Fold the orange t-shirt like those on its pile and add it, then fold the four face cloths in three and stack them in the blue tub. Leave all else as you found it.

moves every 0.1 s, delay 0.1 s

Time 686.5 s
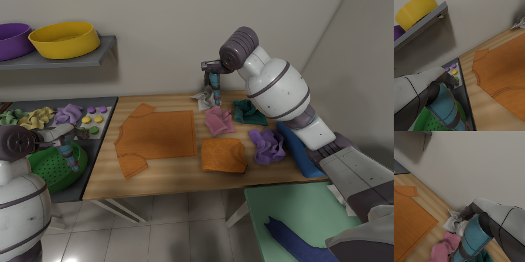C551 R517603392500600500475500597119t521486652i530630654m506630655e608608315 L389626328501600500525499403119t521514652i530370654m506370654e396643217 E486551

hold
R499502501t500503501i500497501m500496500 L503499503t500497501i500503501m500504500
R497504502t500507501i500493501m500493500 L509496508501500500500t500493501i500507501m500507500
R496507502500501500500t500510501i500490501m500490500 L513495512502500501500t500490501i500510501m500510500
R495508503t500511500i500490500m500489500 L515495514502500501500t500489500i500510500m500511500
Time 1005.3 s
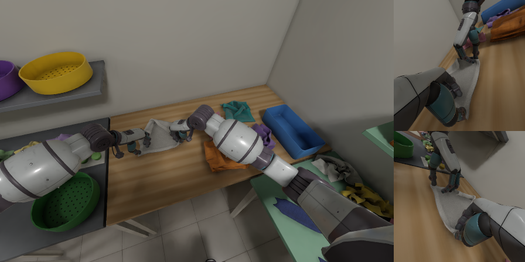C551 R478668373500600500416500554000t522555652i529576653m505570654e593632296 L431666357501600502446502416014t523452649i530422652m506414653e347596245 E493551

L500491500t499519505i500490503m500499502
L500494500i500485504
hold
L500499501
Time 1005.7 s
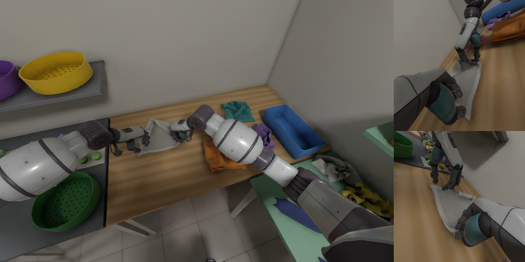C551 R478668373500600500416500554000t522555652i529576653m505570654e593632296 L431664357501600502446502416035t522469653i530414654m506413654e346595245 E493551

hold
hold
L500501500
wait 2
L500503500
L501505500
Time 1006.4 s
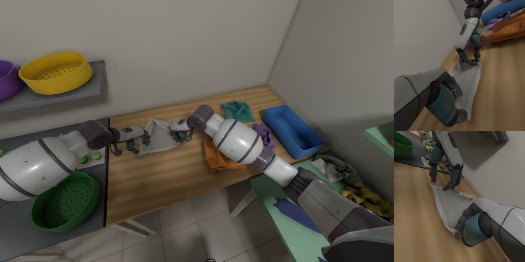C551 R478668373500600500416500554000t522555652i529576653m505570654e592632296 L431663357501600502446502416038t522471654i530413654m506413654e346595245 E493551

L502508500
L502509500
L502510500
L502510500
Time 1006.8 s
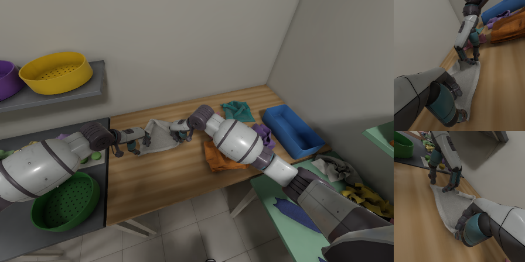C551 R478668373500600500416500554000t522555652i529576653m505570654e592632296 L431667357501600502446502416038t522471654i530413654m506413654e347597245 E493551

L502508499e501501502
Re502498502 L501506500
hold
L500504500
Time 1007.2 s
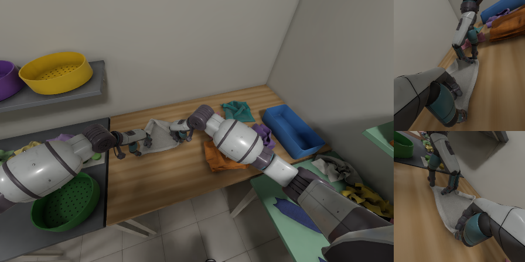C551 R478668373500600500416500554000t522555652i529576653m505570654e593632297 L432669357501600502446502416038t521471653i530413654m506413654e348597246 E493551

Lm500499500
L500504500
Lt501497500i500501500m500502500
L501504501t501494500i500504500m500505500
L502504502
L502504503t501494500i500504500m500505500
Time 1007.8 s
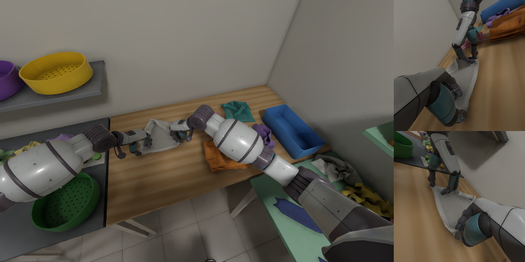C551 R478668373500600500416500554000t522555652i529576653m505570654e593632297 L432669357501600502446502416033t521469653i530416654m506417654e348598246 E493551

L501504504t501494500i500504500m500505500
L501504504i500504500m500505500
L502504504t500494499i500504500m500505500
L502504503t500494499i500504500m500505500
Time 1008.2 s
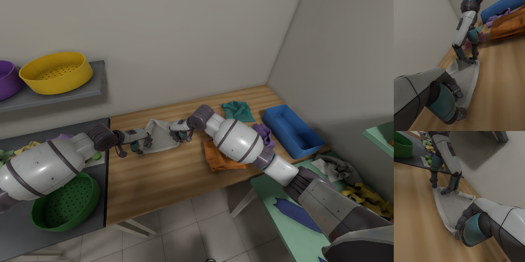C551 R478668373500600500416500554000t522555652i529576653m505570654e593632297 L433669358501600502446502416023t521465654i530421654m506423654e349598247 E493551

L501504503i500504500m500505500
L501503503t501496500i500504500m500505500
L502503504t501496500i500504500m500505500
L502503504t500496500i500504500m500505500
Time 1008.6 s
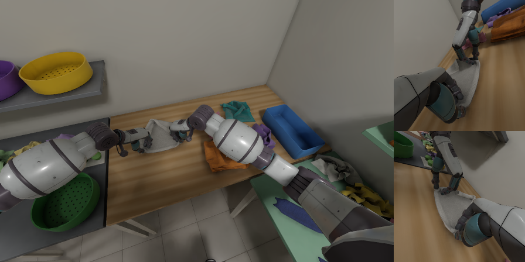C551 R478668373500600500416500554000t522555652i529576653m505570654e593632297 L434669359501600502446502416013t521461653i530426654m506429654e349599248 E493551

L502503503t500495500i500504500m500505500
L502503503t500495500i500503500m500505500
L502503503t500495500i500503500m500505500
Lt501495500i500503501m500505500
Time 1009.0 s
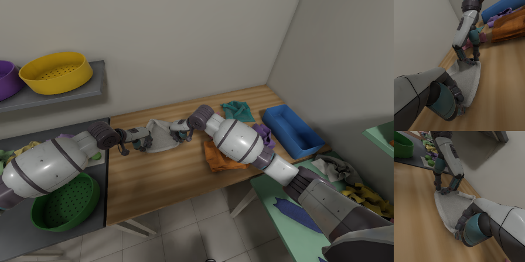C551 R478668373500600500416500554000t522555652i529576653m505570654e593632297 L434669361501600502446502416003t521456653i530431654m506435654e350600249 E493551

Lt501494500i500503501m500505500
Lt501494500i500504500
Lt500493500i500506500
Lt501492497i500505498m500503498
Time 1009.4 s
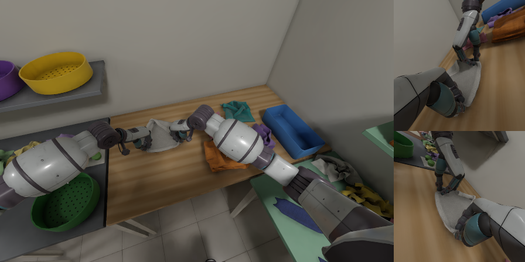C551 R478668373500600500416500554000t522555652i529576653m505570654e593632297 L435668361501600502446502416000t521453654i530435655m506438655e350600249 E493551

Lt502478492i499514495m501508496
Lt504466485i499521491m501512494
Lt504464483i499523489m501513493
hold
